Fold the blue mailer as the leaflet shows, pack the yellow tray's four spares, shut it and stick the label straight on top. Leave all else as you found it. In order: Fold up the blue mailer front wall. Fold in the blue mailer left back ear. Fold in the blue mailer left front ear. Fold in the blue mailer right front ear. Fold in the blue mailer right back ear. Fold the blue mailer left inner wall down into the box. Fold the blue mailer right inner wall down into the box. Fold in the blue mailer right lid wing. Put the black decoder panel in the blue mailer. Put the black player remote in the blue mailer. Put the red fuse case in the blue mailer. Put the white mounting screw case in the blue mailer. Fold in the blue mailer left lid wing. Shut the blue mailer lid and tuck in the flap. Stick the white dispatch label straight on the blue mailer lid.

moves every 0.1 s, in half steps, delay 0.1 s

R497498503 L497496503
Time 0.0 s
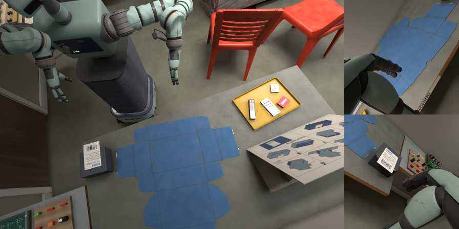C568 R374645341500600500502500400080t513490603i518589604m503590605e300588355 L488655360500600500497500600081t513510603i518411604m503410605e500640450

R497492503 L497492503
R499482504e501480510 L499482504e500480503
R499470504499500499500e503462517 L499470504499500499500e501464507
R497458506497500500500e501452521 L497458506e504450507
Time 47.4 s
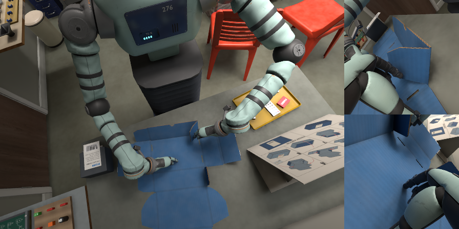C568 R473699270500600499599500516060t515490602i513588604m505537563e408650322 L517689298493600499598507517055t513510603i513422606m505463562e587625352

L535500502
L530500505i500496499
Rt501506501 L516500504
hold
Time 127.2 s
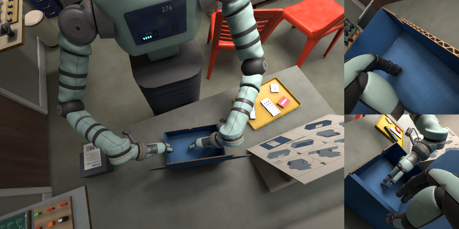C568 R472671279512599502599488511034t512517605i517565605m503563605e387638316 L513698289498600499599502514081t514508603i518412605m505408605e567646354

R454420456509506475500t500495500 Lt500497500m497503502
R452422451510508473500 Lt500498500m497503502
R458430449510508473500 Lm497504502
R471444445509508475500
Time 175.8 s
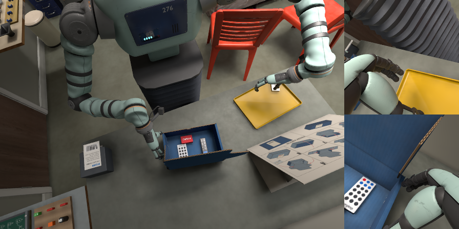C568 R472674286527596505508503400080t513489603i518589604m503589605e388649330 L591676348500600499600500494065t512498604i518420605m503422605e606610412

L573504540501504499500
L553502532
L532502522501502499500
L514500511
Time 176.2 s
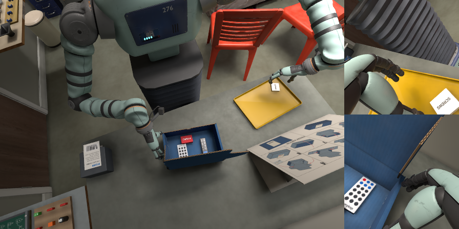C568 R472674286527596505508503400080t513489603i518589604m503589605e388649330 L607677356499600499600500491064t512499604i518422605m503422605e606607414

L503498503
L499496501499500499500
hold
hold
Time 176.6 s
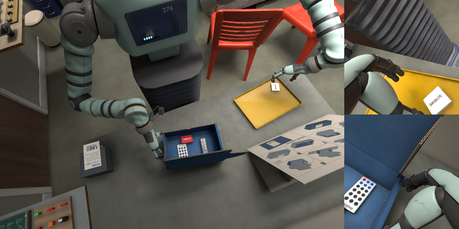C568 R472674286527596505508503400080t513489603i518589604m503589605e388649330 L609677358500600499599500490064t512499604i518422605m503422605e606607414

L499508504t500497500i500502500m500503500
L501518507t500495500i500505500m500505500
L501532510
L503544511501498499500t500498500i500501500m500501500
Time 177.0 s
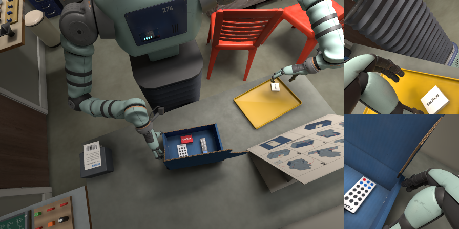C568 R472674286527596505508503400080t513489603i518589604m503589605e388649330 L609680358500600499599500490060t512497604i518424605m503425605e606609414

L503550511t501492500i500504500m500502500
L501550510t500499500i500502500m500501500
L500544506i500501500
L499534501t500503500
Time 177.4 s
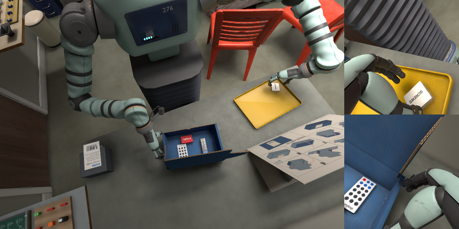C568 R472674286527596505508503400080t513489603i518589604m503589605e388649330 L610691361500600500600500491051t513491604i518428605m503427605e603617413

L497522503
L497512503
L499504501500500500500
hold
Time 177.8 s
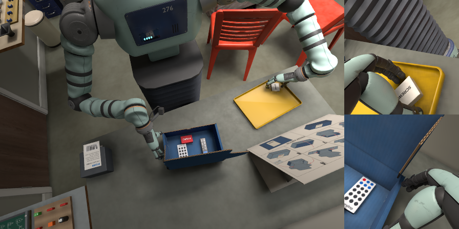C568 R472674286527596505508503400080t513489603i518589604m503589605e388649330 L610698361500600500600500491054t513494604i518427605m503428605e602621412

hold
Lt500497500i500503500m500503500
Lt500495500i500505500m500505500
hold
Lt500495500i500505500m500505500
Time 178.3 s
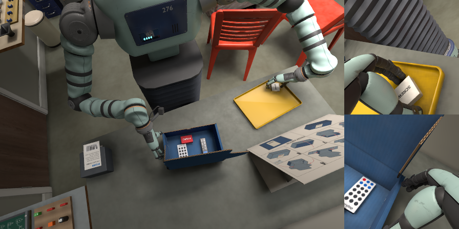C568 R471674286527596505508503400080t513489603i518589604m503589605e388649330 L610698361500600500600500491049t513491604i518430605m503430605e602622411

Lt500495500i500505500m500505500
Li500505500m500505500
Lt500496500i500505500m500505500
Lt500496500i500505500m500504500
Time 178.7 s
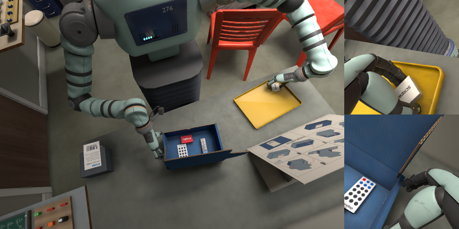C568 R471674286527596505508503400080t513489603i518589604m503589605e388649330 L610698361500600500600500491040t513487604i518433605m503436605e602622411

Lt500496500i500505500m500504500
Lt500496500i500505500m500505500
Lt500501500i500505500m500499500
Li500506500m500499500
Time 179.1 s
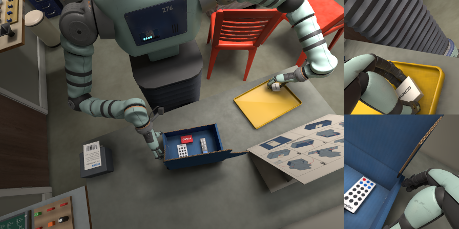C568 R471674286527596505508503400080t513489603i518589604m503589605e388649330 L610698361500600500600500491034t513485605i518437606m503440605e602622411

Li500506500
Li500506500
Lt500499500i500502500
Lt500492499i500505499m500502500
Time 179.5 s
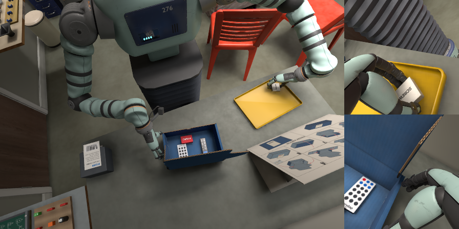C568 R471674286527596505508503400080t513489603i518589604m503589605e388649330 L610697361500600500600500491035t513487605i518441606m503439605e602622411

Lt501485498i500509498m500504499
Lt501482496i500512496m500506498
hold
Lt501483496i499513496m500506498
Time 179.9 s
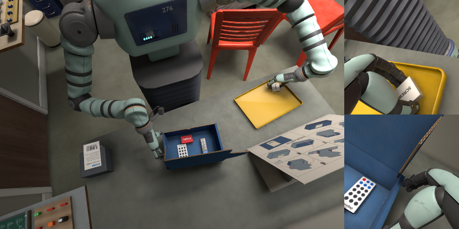C568 R471674286527596505508503400080t513489603i518589604m503589605e388649330 L610698361500600500600500491031t513484604i518441605m503440605e602622411

Li499513497
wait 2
L499490501
L497478500
L492464494
L480456489500498500500
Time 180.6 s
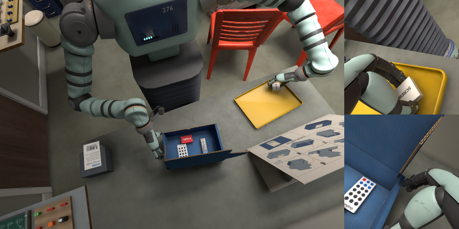C568 R472674286527596505508503400080t513489603i518589604m503589605e388649330 L610696361500600500600500491031t512484604i518441605m503440605e602620412

L461456477
L448460464500498500500
L434466453500496500500
L426472447500494500500
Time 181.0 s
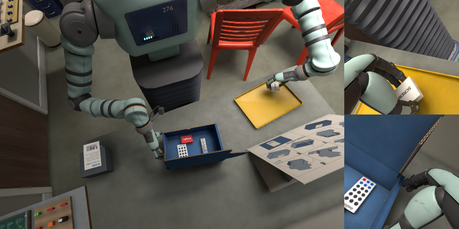C568 R471674286527596505508503400080t513489603i518589604m503589605e388649330 L603687355500600500600500492031t512484604i518441605m503440605e604615413

L421476446499494501500
L420474444499496501500e497522472
L421474446499496501500t503483497
L421474446499494501500
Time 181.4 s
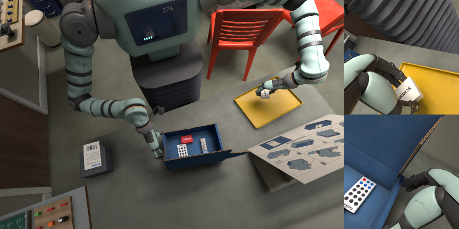C568 R472674286527596505508503400080t513489603i518589604m503589605e388649330 L586682343501600500600499496031t512484604i518441605m503440605e604618408

L420474444
L420474444500496500500
L421474446500494500500
L421476446499494501500
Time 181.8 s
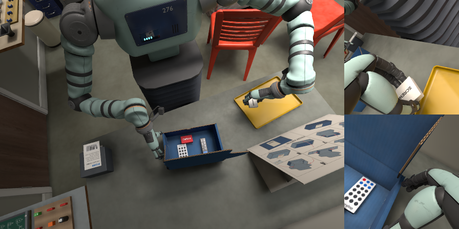C568 R472674286527596505508503400080t513489603i518589604m503589605e388649330 L569677330501600501600499499031t514484605i518441605m503441605e604622397

L421480446499494501500
L421482446499496501500
L420488444499496501500t501482496m501505499e467532432
L420494444499494501500
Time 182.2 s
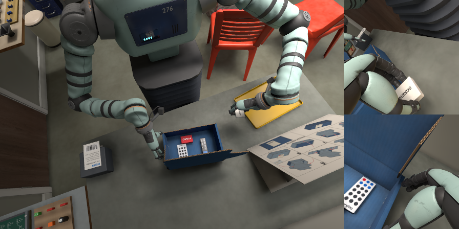C568 R471674286527596505508503400080t513489603i518589604m503589605e388649330 L552673318501600501600499503031t514484605i518441605m503441605e600627383

L420496444
L420496444500496500500
L420496444500494500500
L420496444497494500500
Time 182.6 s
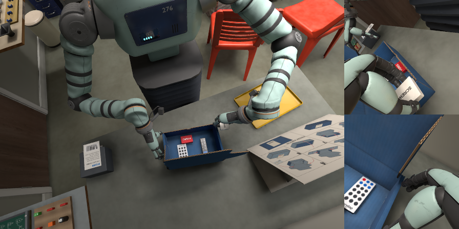C568 R471674286527596505508503400080t513489603i518589604m503589605e388649330 L534673305500600501600500506031t513484605i518441605m504441605e591632367

L420498444497494500500
L421498446e437514439
L428506450499496501500
L438518457499494501500
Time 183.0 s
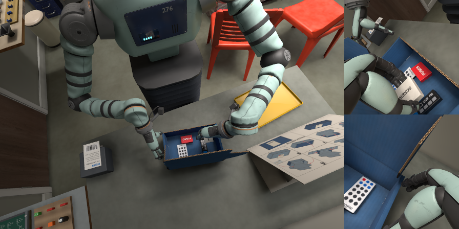C568 R471674286527596505508503400080t513489603i518589604m503589605e388649330 L516673292500600501600499510031t513484605i518441605m504441605e579635352

L455540468
L473560481497498500500
L490572493
L500574500
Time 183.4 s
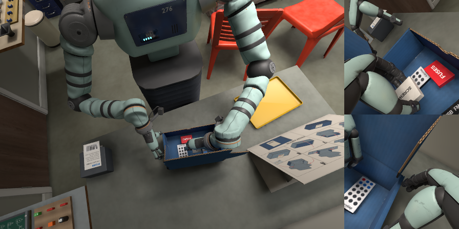C568 R471674286527596505508503400080t513489603i518589604m503589605e388649330 L505681284500600501599500513031t513484605i518441605m504441605e567638346

L503562503
L501548504
L501530504
L501514501t500487497i500510498m500504499
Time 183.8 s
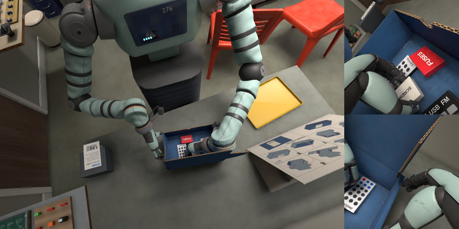C568 R471674286527596505508503400080t513489603i518589604m503589605e388649330 L505696284500600501599500513031t513484605i518441605m504441605e562643348

L501504501t500495500i500503500m500501500
Lt500501500i500499500m500499500
Lt500501500
Lt500501500i500498500m500498500
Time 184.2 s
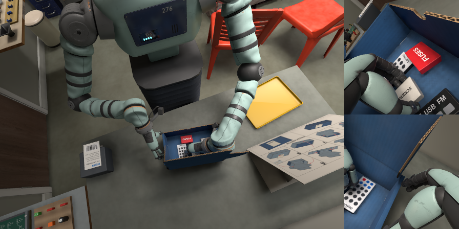C568 R471674286527596505508503400080t513489603i518589604m503589605e388649330 L505698284500600500599500513033t513486605i518441606m504440605e561644348

Lt500502500i500497500m500497500
Lt500505500i500492500m500494500
Lt500504500i500491500
Lt500502500i499492499m500496500
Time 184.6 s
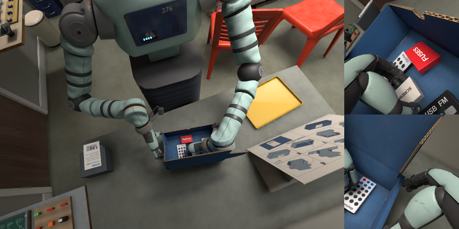C568 R471674286527596505508503400080t513489603i518589604m503589605e388649330 L505698284500600500599500513039t513488605i518437606m504437605e561644348

L500498503i499495499
Lt500499500i500499500
Lt500498500i500502500
L500496503m499499500
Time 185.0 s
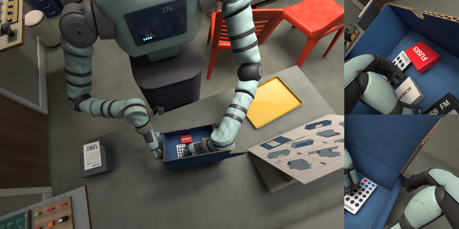C568 R471674286527596505508503400080t513489603i518589604m503589605e388649330 L505698284500600500599500513046t513490605i517430605m504433605e561644348

L500486503i500502500
L500470503
L500446503
L500428506t500503500i500497500m500497500
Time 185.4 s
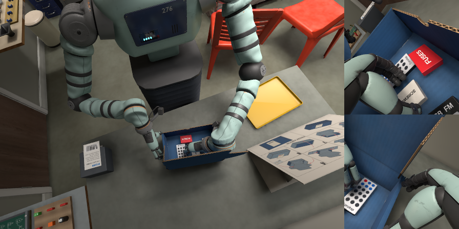C568 R471674286527596505508503400080t513489603i518589604m503589605e388649330 L505693284500600500599500513044t513489605i517432605m503432605e563643348

L501414507499498501500t500509500i500491500m500491500
L503406506499496504500t500514500i500486500m501486500
L507404504497492506500t500517499i500484500m501483500e530474496
L511404506494488508500t500514498i500487499m500486500e531478503
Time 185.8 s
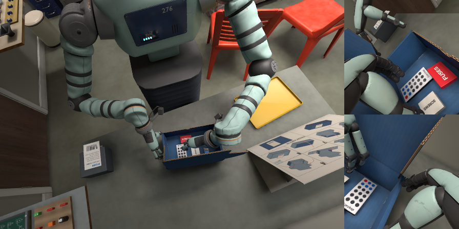C568 R471674286527596505508503400080t513489603i518589604m503589605e388649330 L506674285498600499599502515065t513499605i518421605m503422605e570637346

L513402504493484513500e537480509
L516404504490482515500
L516404504490480515500
L517404503490480515500
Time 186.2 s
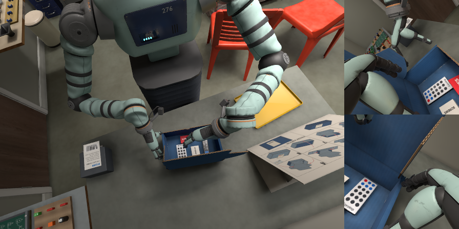C568 R471674286527596505508503400080t513489603i518589604m503589605e388649330 L509653285490599491595512527081t513510603i518411604m503411605e578633348

L517406503489480517500
L516408502489478517500e523482509
L514414489490478515500e513484502
L514424475490480515500e504486493
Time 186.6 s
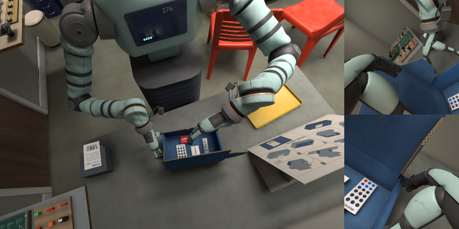C568 R471674286527596505508503400080t513489603i518589604m503589605e388649330 L512633285481596481588526541081t513510603i518411604m503411605e584628351

L512446458490482515500
L510470448490482513500
L509492449491484511500
L506508458491486508500
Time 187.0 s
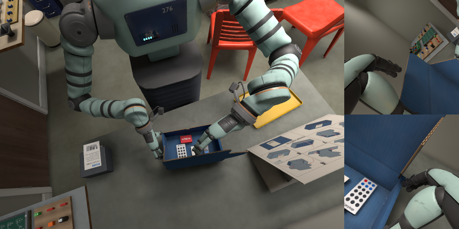C568 R471674286527596505508503400080t513489603i518589604m503589605e388649330 L515623275474592471578538550081t513510603i518411604m503411605e584626348

L503512472493490507500
L502510484496494504500
L501506493
hold
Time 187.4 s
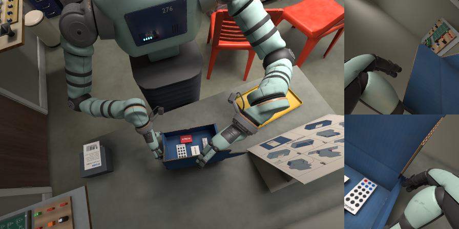C568 R471674286527596505508503400080t513489603i518589604m503589605e388649330 L515626268472590466573543553081t513510603i518411604m503411605e580630348

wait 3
L500496503
L501496504
hold
hold
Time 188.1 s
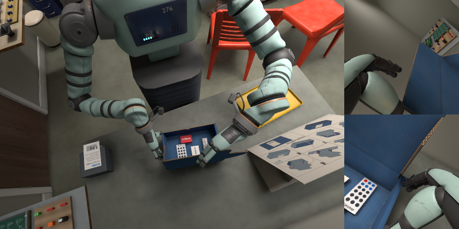C568 R471674286527596505508503400080t513489603i518589604m503589605e388649330 L516626268472590466573543553081t513510603i518411604m503411605e580630348

hold
R501506493499498499500 L493518501500504500500
R502516487499496499500 L489538500500508500500
R500518492 L492540500500516500500
R500516497 L497532500499526499500e487512498
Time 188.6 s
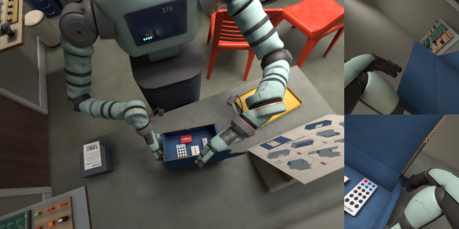C568 R472676284527596505510502401080t513489603i518589604m503589605e388648330 L514630268471590467574543551081t513510603i518411604m503411605e579632349

R499518501 L500518503490530498500
R499520501 L500508508483528497500
R497522503 L498504510482516496500
R497530503 L499504507482506496500
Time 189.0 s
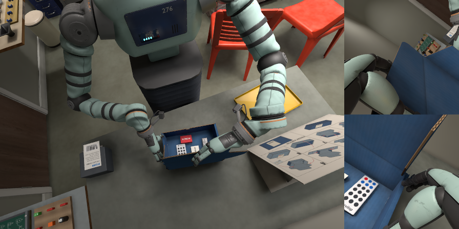C568 R472680284528596504510501401080t514489603i519590604m503589605e387649330 L514635269465588467584545532081t514510603i517410604m503411605e577634349

R499530501 L501504504482502496500t497500500i501502501
R499530501503500503500i497498500 L500504503482500496500i502502501
Rt495502501i496498501 L500506503483500497500t495500500
Ri495497501 L500506503482500496500
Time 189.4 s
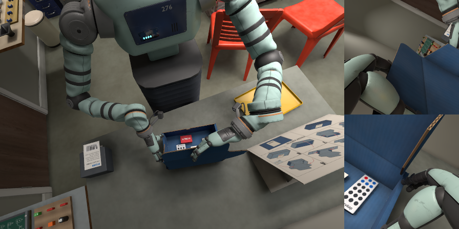C568 R471680284529596505511502401080t517488603i521591603m503589605e387648330 L513635271467584456585546524081t516511603i517410604m503411605e576638353

Rt493502500i495496501 L500506500482500496500t494499500i502503501
Rt492502500i495495501 L500506500480502497500
Rt492503500i494495501 L500508500480502497500t493499499
Rt491503500i494494502 L499508501482502496500i503502501
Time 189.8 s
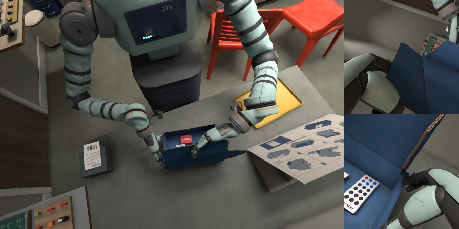C568 R471680284529596504511501401080t516489603i520592603m503589605e386648331 L513635272469577445586548518081t516510603i517411604m503411605e575642357

Ri494493502 L499506501480502494500t493500499
Rt494503501i495492502 L499506499479500496500t492501499
R500530500t494504501i495492502 L499506499480500497500t493501499
Rt490505500 L500506500482502496500i502504502
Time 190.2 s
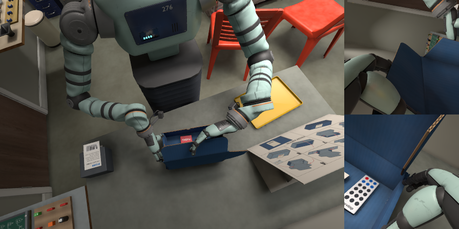C568 R471680284529596504511501401080t515488603i518592603m503589605e387648331 L513636273470570435587548511081t514510603i518409604m503411605e573646362

Rt491505501i495491503 L500508500480502494500t493499499e484520521
Rt491506501 L500508500480500494500t492499499
Rt491506501i496490503 L500506500480500494500t494498499i502503501
R497530500t491506501 L500506500480500494500
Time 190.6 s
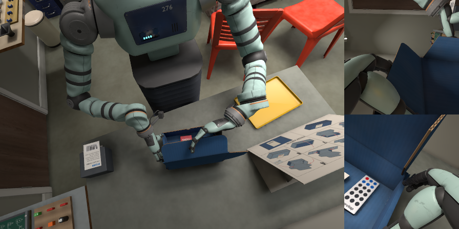C568 R472680284529596504511501401080t514488603i517591603m503589605e387649330 L513637275471560426588547504081t511510603i518411604m503411605e570650366

Rt491507501i496490502 L500506500480500494500t495498499
Ri496489503 L500506500480500494500t498498500
Rt491507501 L500506500480500494500t495497500i501502501
Rt490508501i496488503 L500508500482500496500t499497500
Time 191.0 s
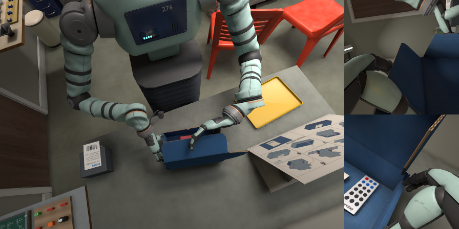C568 R472680284529596504510501401080t513488603i517591603m503589605e387649331 L513637276472550418589546497081t512510602i519412605m503411605e568654371

L501508499482498496500t496496500
Ri497487503 L501506499482498493500t499496500
Rt491509501i497486503 L499506499482500493500t499497500i500503501
Ri497485503 L499508499482500496500t501498500i500503501
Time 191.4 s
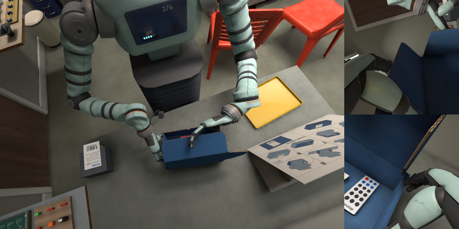C568 R472680284529596504510501401080t513488603i517591603m503589605e387649331 L513638277474539412590543492081t513508602i518411604m503411605e565656375

Ri497484504 L499508499482500496500t498497500
Rt491510502i497483504 L499508499482500496500t496498501e476512518
Rt491511502 L499508499482500496500t497498501
L499508499480500494500t496498500
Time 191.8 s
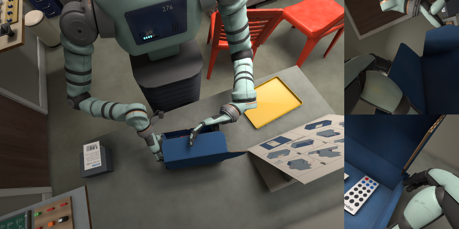C568 R472680284529596504510501401080t513487602i517591603m503589605e387649331 L513639277474527407591539486081t514507602i517412604m503411605e561659379

Rt491512502 L497508497482500496500t497498500
Ri498483504 L499508496482500496500t498498500i501501501
L500506497482500496500t501499500
Rt491513502 L499508499482498496500t497498500i502501500
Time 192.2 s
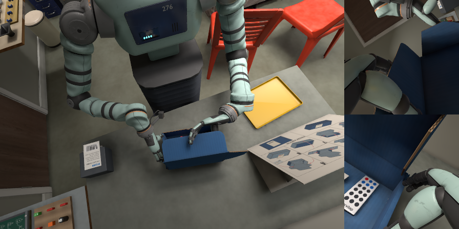C568 R472680284529596504510501401080t513488603i517591603m503589605e387648331 L513640278474514404592535480081t513508603i517411604m503411605e557661382

L497508497482500496500t496498500
Rt490514502 L500508497482500496500t497498500e489504506
L501508496480500497500t496498500e497502506
Rt490515502 L501508496480500497500t498498500i501499500e493502504
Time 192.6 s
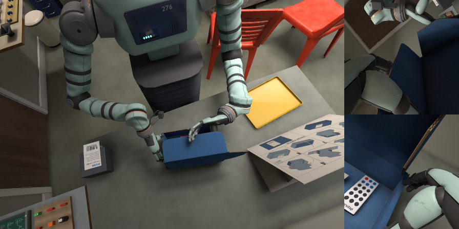C568 R471680284529596504510501401080t513488603i518591603m503589605e387648331 L512641279475501403593530476081t514508602i518413605m503411605e552662384

L500508497482500496500t496498500i501498499
Rt491516502 L499508496482500496500
L500508494482500496500
Rt491517503 L500506494484500496500
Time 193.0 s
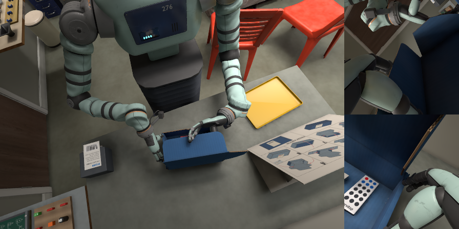C568 R472680284529596504510501400080t513488603i518591603m503589605e387648331 L512643279475487404593524472081t514507602i518412605m503411605e549663385

L500504494490500498500t498498500i501498499
Rt490516502
Rt490515502 Lt496498500
L500500494500498497500i501497499
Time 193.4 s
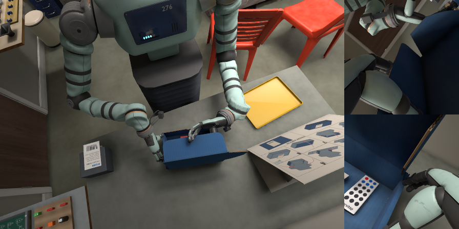C568 R471680284529596504510501401080t513489603i518591603m503589605e387648331 L512643279475480405593521470081t514507602i518412605m503411605e546663385

Rt490514502
Ri497483504 L499500496
hold
Rt491513502 L499502496494500497500
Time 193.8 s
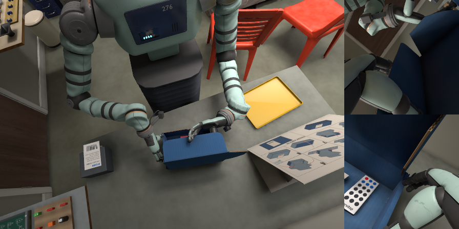C568 R472680284529596504510501400080t513488603i518591603m503589605e387648331 L512643279475480405593521471081t514507603i518410604m503411605e546663385

Ri497483504 L499506496487500496500i501500500
L500508494483500497500
Rt491513501 L500506494482500496500t500499500i501501500
Rt491512501 L500506494482500496500t496499500
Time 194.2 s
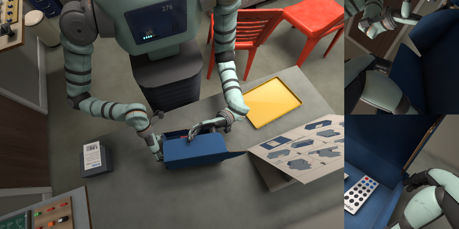C568 R472680284529596504510501401080t513488603i518591603m503589605e387648331 L512644279475473407594517469081t514507603i518410604m503411605e544664384

L500508494482500496500t497499500
Rt491511501 L500502494496500499500t496498500
Rt492510501 L499492496516500502500t495498500e501502507
Rt492509501 L500488497527498502500
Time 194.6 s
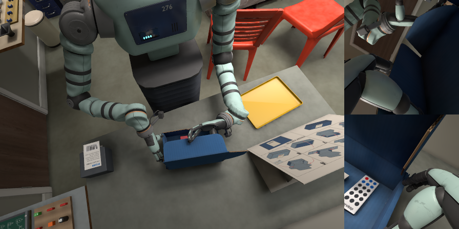C568 R471680284529596504510502401080t513489603i518591603m503589605e387648331 L512645279474465410594513468081t515508603i518412605m503411605e542664383

Rt492508500 L500488497531498503500
Rt492507500 L500488497530500507500i502498499
L500488500530500513500t499498500e534496509
Rt491507500 L500488503527500513500t496498500i501497499e544494510
